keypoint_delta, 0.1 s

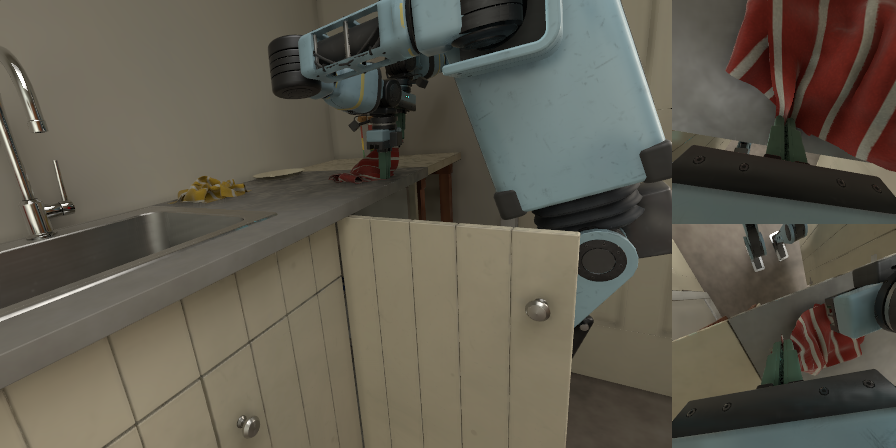R 186 44 1079, -10 98 -14, -64 -18 -74, 2. L 119 140 965, -6 100 4, 58 0 81, 2. Base. Camera 1064, -3 26 96, 99 12 0

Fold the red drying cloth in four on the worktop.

R500500500497499497503501503 L499492498497500497502500504 B500500500
